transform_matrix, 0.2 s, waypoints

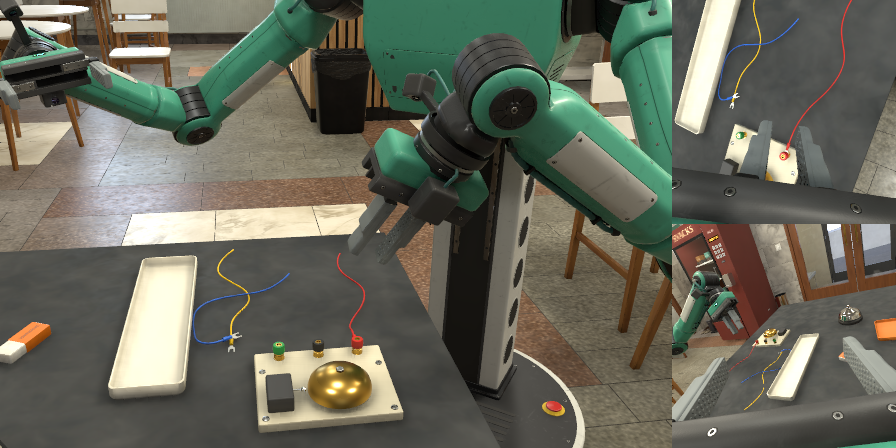R 581 -385 213, 46 89 -7, 88 -46 -13, 110. L 605 100 109, 7 -54 -84, -66 61 -44, 24. Camera 1165 377 396, -80 -46 -39, -50 87 1
right matrix: 0.147 0.877 0.457 0.581 0.002 -0.462 0.887 -0.385 0.989 -0.129 -0.070 0.213; gripper: 0.110
left matrix: -0.747 -0.661 0.066 0.605 -0.586 0.608 -0.536 0.100 0.314 -0.439 -0.842 0.109; gripper: 0.024

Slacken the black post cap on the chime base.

right matrix: 0.146 0.877 0.457 0.581 0.003 -0.462 0.887 -0.385 0.989 -0.128 -0.070 0.213
left matrix: -0.816 -0.577 0.027 0.619 -0.530 0.729 -0.433 0.099 0.230 -0.368 -0.901 0.100
